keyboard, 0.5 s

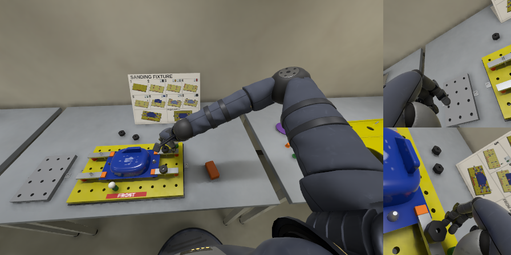R -105 509 360, 0 100 0, -69 0 73, 42, tips 15 19 124, 24 78 126, 6 74 125, -10 41 66, -21 39 60. L -528 296 110, 0 100 0, 32 0 -95, 20, tips 15 -23 124, 15 -71 125, 6 -43 74, -10 -40 66, -21 -39 60. Base. Head -14 46. Camera 598, 0 72 69, 100 0 0

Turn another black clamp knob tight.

R> d20 s11 x5 index -1 -4 -1 L> x1
